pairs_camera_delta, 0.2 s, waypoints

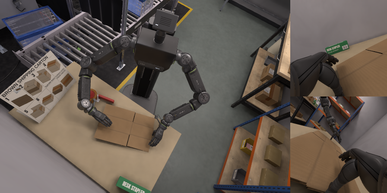R -288 178 1159, 15 61 78, 88 28 -39, 81, tips 11 -15 101, 18 89 104, 3 89 105, -10 90 102, -23 87 86. L 40 313 1179, -62 58 53, 10 -61 79, 81, tips -5 5 100, 17 -88 105, 3 -90 105, -11 -90 102, -24 -88 86. Base. Camera 1972, 18 -47 -87

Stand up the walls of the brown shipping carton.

R: position x=+8 y=-5 z=-13 rotation rx=+0.1 ry=+0.1 rz=+0.0 grip=-5 thumb thumb_x=+8 thumb_y=+29 thumb_z=+6 index index_x=+0 index_y=+0 index_z=+0 middle middle_x=+0 middle_y=+0 middle_z=+0 ring ring_x=+0 ring_y=+0 ring_z=+0 little little_x=+0 little_y=+1 little_z=+0 | L: position x=-6 y=+0 z=+3 rotation rx=-0.1 ry=-1.4 rz=+0.1 grip=-1 thumb thumb_x=+13 thumb_y=+1 thumb_z=+3 index index_x=+0 index_y=-1 index_z=-1 middle middle_x=+0 middle_y=+0 middle_z=+0 | base forward=+0 left=+0 turn_left=+0.0
